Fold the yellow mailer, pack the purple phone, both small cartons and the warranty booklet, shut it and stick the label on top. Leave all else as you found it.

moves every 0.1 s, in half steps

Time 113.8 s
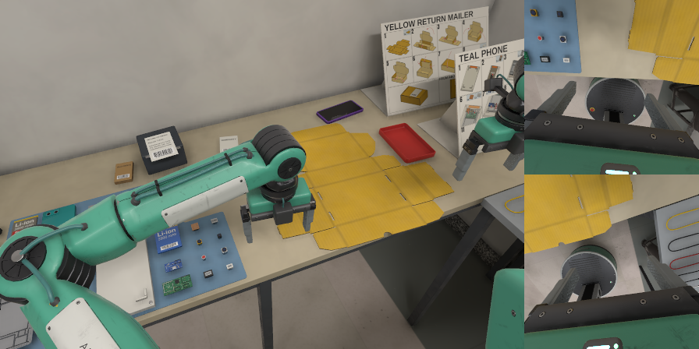C544 R615626371500600500597500522110e695584325 L508644348500600500597500522110e426602306

R499498498 L499498498
B503496499
B512487498
B523475497
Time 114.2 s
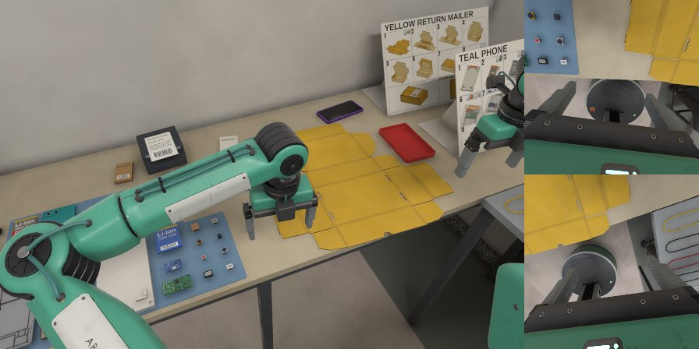C544 R617625374500600500598500522110e697584327 L510643351500600500598500522110e428602309

R506504505 B531466496
B534462495
B532465495
B524473496
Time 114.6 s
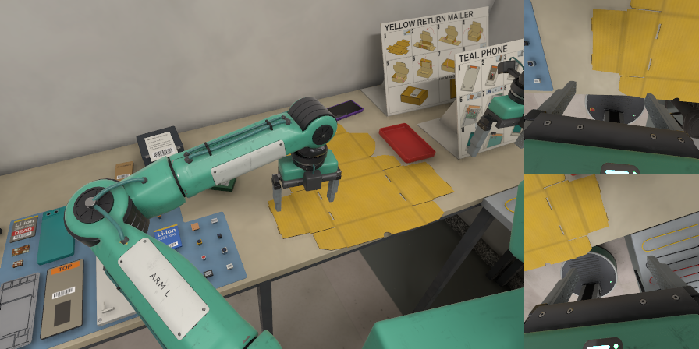C544 R632627391500600499598501521110e710584341 L524644369500600499598500521110e440602326

L496496491 B513485498
hold
hold
hold
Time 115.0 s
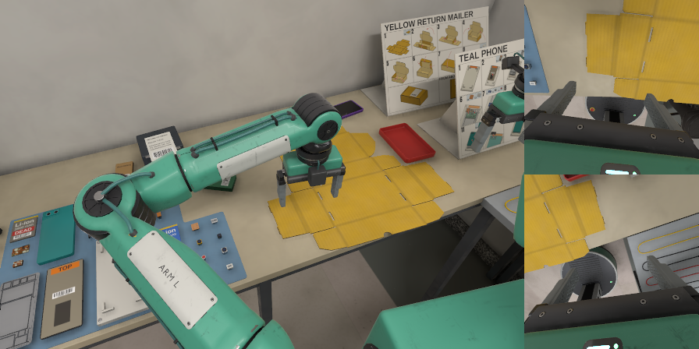C544 R633626392500600500598500521110e713584345 L525644370500600500598500521110e443602330

hold
hold
hold
hold
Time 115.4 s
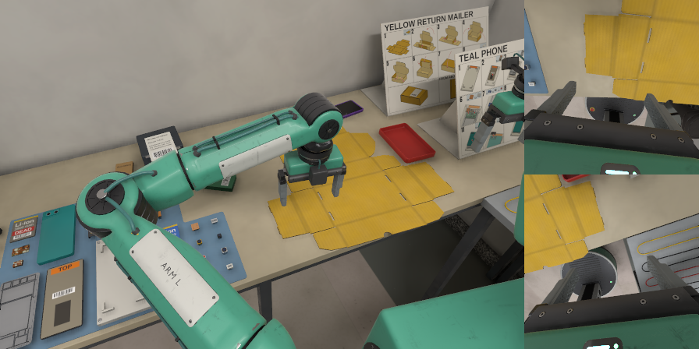C544 R634626393500600499598500520110e713584345 L526644371500600499598500520110e444602331

hold
hold
hold
R496514521500498500476 L486502521500498500476
R490530543500496500460 L472506543500496500460
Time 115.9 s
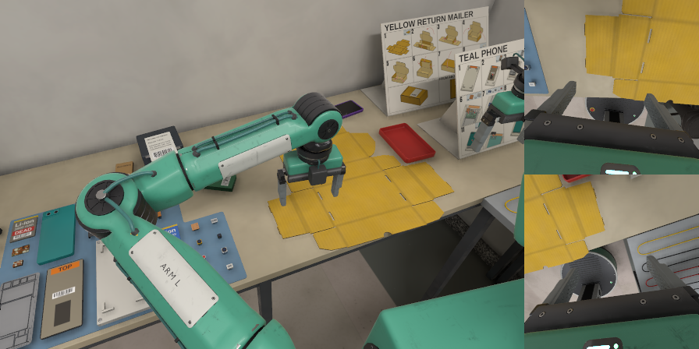C544 R634627394500600500598500521098e712584346 L525644372500600500598500521109e444602331

R485540556500496500465 L466512558500496500460
R485538556502496499463 L468512557500496500460
R488538557502496499500e471502534 L465510556503496500471
R486540558503494500474e468502534 L463508558503494500468
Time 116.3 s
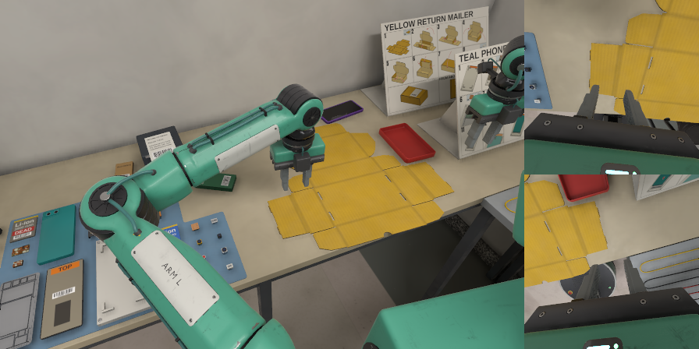C544 R631636406500600499597500524039e707585353 L518646385500600499597500524040e444604331

R487544562501494502500e466508538 L461510564
R485548566500494500482e461512542 L460512570500494500481
R484550572 L457512575
R483548570503496500500 L457512570503496500500
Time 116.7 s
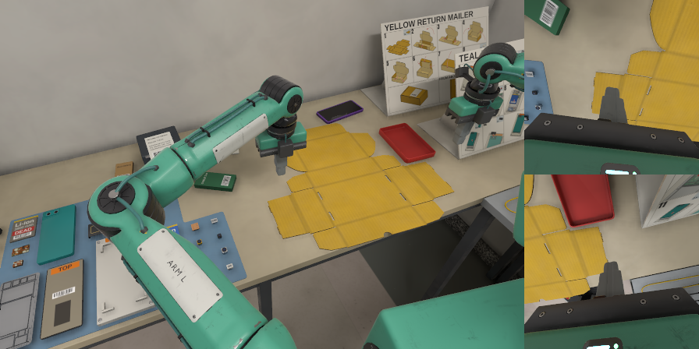C544 R628646421500600499596500528000e699587361 L510649400500600499596500528000e446606334

R488530544 L472506543
L489500516
R500494497
hold
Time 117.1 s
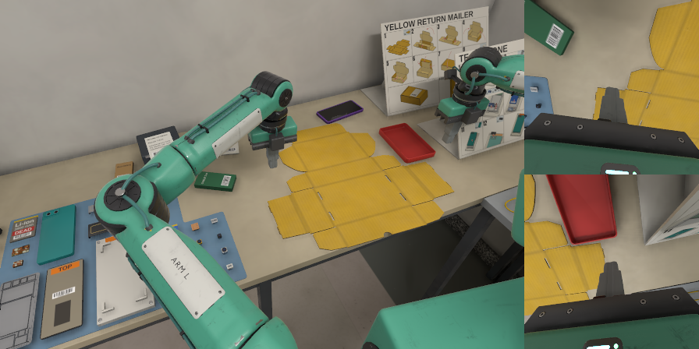C544 R626650426500600500596500529000e696589364 L506650406500600500596500528000e447607335

hold
hold
hold
hold
hold
